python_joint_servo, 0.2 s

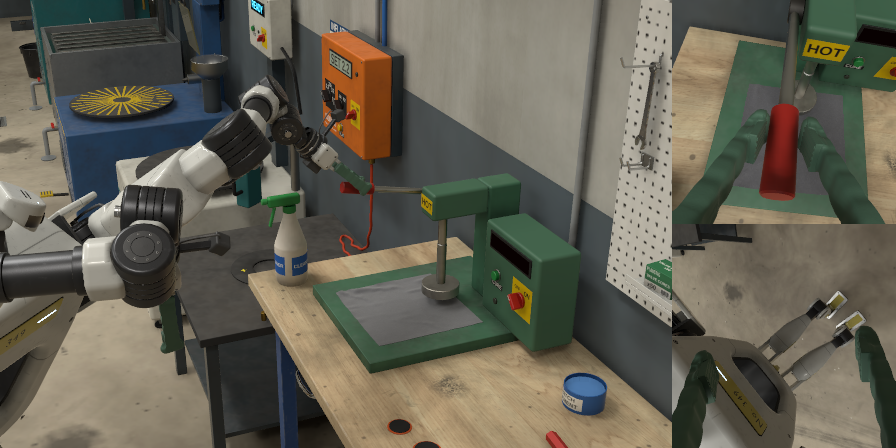R joints 169 8 -138 66 84 89 66, 475 -17 1382, -34 41 -85, 67 -53 -52, 124. L joints 156 12 78 99 73 -8 15, 448 830 1261, 51 51 -69, 70 -71 -1, 28. Torso joints 428. Camera 1227 -984 2064, -38 82 -42, 91 42 -1
right.servo_j([2.957, 0.140, -2.403, 1.161, 1.460, 1.553, 1.158])
right.gripper.move(0.124)
left.servo_j([2.731, 0.210, 1.367, 1.729, 1.266, -0.148, 0.259])
left.gripper.move(0.028)
torso.move(0.428)

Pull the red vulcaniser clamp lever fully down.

right.servo_j([2.968, 0.139, -2.418, 1.167, 1.476, 1.540, 1.163])
left.servo_j([2.689, 0.212, 1.397, 1.821, 1.263, -0.207, 0.197])
left.gripper.move(0.019)
